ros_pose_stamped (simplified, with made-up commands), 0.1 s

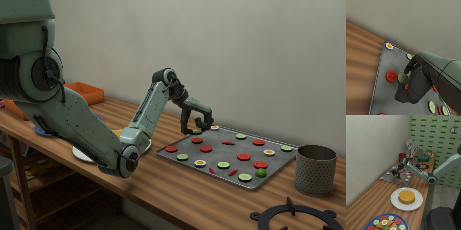R 740 -62 51, -3 -6 -100, 77 -64 1, 20, tips 23 28 129, 23 82 131, 8 53 84, -13 49 75. Base. Camera -354 -586 547, 82 47 -33, 49 -87 -4
pose: {position: {x: 0.7396, y: -0.0619, z: 0.0505}, orientation: {x: 0.904, y: 0.426, z: -0.027, w: 0.020}}
gripper: {position: 0.0202}
thumb: {thumb_x: 0.0226, thumb_y: 0.0281, thumb_z: 0.1289}
index: {index_x: 0.0227, index_y: 0.0821, index_z: 0.1308}
middle: {middle_x: 0.0078, middle_y: 0.0526, middle_z: 0.0842}
ring: {ring_x: -0.0134, ring_y: 0.0492, ring_z: 0.0750}
base: {forward: 0.0000, left: 0.0000, turn_left: 0.000}

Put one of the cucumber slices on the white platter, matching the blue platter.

pose: {position: {x: 0.7293, y: -0.0083, z: 0.0575}, orientation: {x: 0.900, y: 0.434, z: -0.038, w: 0.018}}
gripper: {position: 0.0185}
thumb: {thumb_x: 0.0227, thumb_y: 0.0286, thumb_z: 0.1281}
index: {index_x: 0.0227, index_y: 0.0803, index_z: 0.1303}
middle: {middle_x: 0.0078, middle_y: 0.0526, middle_z: 0.0841}
ring: {ring_x: -0.0134, ring_y: 0.0494, ring_z: 0.0756}
base: {forward: 0.0002, left: 0.0000, turn_left: 0.000}
